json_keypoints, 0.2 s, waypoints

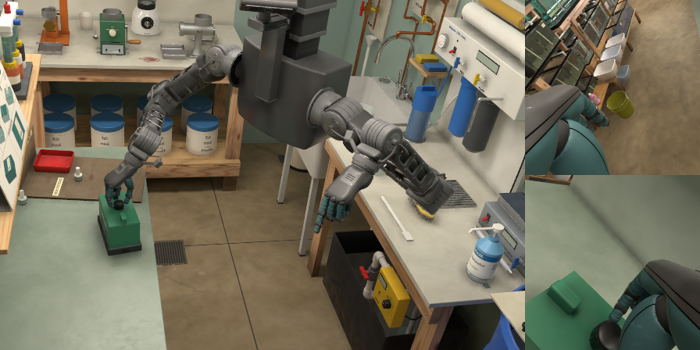R 465 -253 143, 0 0 -100, 98 -19 0, 20, tips 16 22 124, 15 72 125, 7 43 72, -10 40 63. L 407 498 503, 0 0 -100, -100 0 0, 72, tips 15 12 123, 16 -105 124, 6 -44 74, -10 -40 66. Base. Camera 1422 1078 1342, -66 -52 -54, -68 73 12
{"right": {"points": [465.5, -253.1, 262.8, 445.5, -248.7, 142.9, 485.2, -256.4, 142.8], "thumb": [15.6, 22.1, 124.2], "index": [15.0, 71.7, 125.0], "middle": [6.7, 43.3, 71.5], "ring": [-9.9, 40.1, 63.4]}, "left": {"points": [407.2, 498.3, 622.9, 361.3, 498.4, 502.9, 453.2, 498.4, 502.9], "thumb": [15.1, 12.3, 123.0], "index": [15.5, -105.5, 123.8], "middle": [6.1, -43.7, 74.1], "ring": [-9.8, -40.3, 66.3]}, "base": [0.0, 0.0, 0.000]}

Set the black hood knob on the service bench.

{"right": {"points": [465.4, -251.8, 262.8, 449.0, -240.3, 142.7, 481.7, -265.3, 142.9], "thumb": [14.7, 21.2, 124.2], "index": [14.7, 72.0, 125.0], "middle": [6.7, 43.4, 73.4], "ring": [-10.5, 40.0, 65.0]}, "left": {"points": [407.0, 498.2, 623.0, 361.1, 498.3, 503.0, 453.0, 498.2, 503.0], "thumb": [15.0, 11.9, 123.1], "index": [15.7, -105.6, 124.2], "middle": [6.1, -43.7, 74.0], "ring": [-9.7, -40.4, 66.6]}, "base": [-0.1, -0.1, 0.000]}
